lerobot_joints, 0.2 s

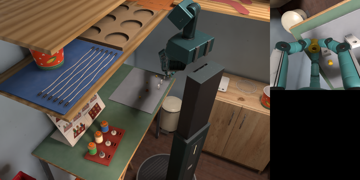R joints 41 45 37 -40 -77 -93, 439 -402 933, 0 0 -100, 51 86 0, 19, tips 0 -19 152, 14 8 152, -16 9 152. Torso joints 818. Base. Camera -610 916 2223, 56 -50 -66, -66 -75 1
{"j1.pos": 40.8, "j2.pos": 44.9, "j3.pos": 37.3, "j4.pos": -40.3, "j5.pos": -77.2, "j6.pos": -92.7, "grip.pos": 13, "thumb_x.pos": 0.0, "thumb_y.pos": -19.1, "thumb_z.pos": 151.8, "index_x.pos": 13.8, "index_y.pos": 7.9, "index_z.pos": 152.3, "middle_x.pos": -16.0, "middle_y.pos": 9.2, "middle_z.pos": 151.9, "t1.pos": 817.7, "forward.pos": 0.0, "left.pos": 0.0, "turn_left.pos": 0.0}

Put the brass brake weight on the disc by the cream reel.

{"j1.pos": 40.5, "j2.pos": 42.2, "j3.pos": 46.1, "j4.pos": -39.5, "j5.pos": -82.0, "j6.pos": -96.6, "grip.pos": 3, "thumb_x.pos": 0.0, "thumb_y.pos": -6.0, "thumb_z.pos": 145.8, "index_x.pos": -4.5, "index_y.pos": -2.4, "index_z.pos": 141.4, "middle_x.pos": 1.5, "middle_y.pos": -1.2, "middle_z.pos": 141.6, "t1.pos": 817.8, "forward.pos": 0.0, "left.pos": 0.0, "turn_left.pos": 0.0}
